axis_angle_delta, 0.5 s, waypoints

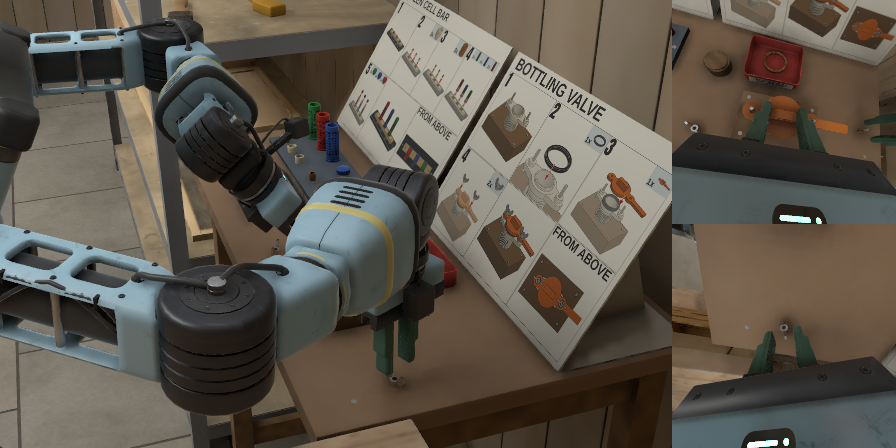R 556 -275 41, 0 -1 -100, 92 40 -1, 26. L 536 -73 103, 68 -1 -74, -1 -100 1, 35. Base. Camera 226 -1070 691, 27 83 -48, 95 -32 -2

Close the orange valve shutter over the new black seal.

right position: 0.0 0.0 0.0
left rotation: 0.55 0.83 -0.06 0.2; gripper: 5.0
base: 0.0 0.0 0.0
